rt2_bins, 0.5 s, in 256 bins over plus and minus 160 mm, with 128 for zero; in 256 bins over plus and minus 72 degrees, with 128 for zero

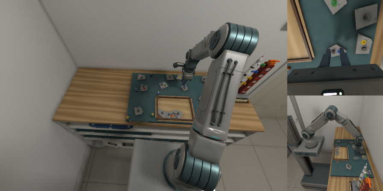R 610 -61 80, -1 1 -100, 100 3 -1, 24. Base. Camera -5 157 756, 57 6 -82, 10 -99 0

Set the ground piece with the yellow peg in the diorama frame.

0 197 116 128 128 129 117 199 128 128 128
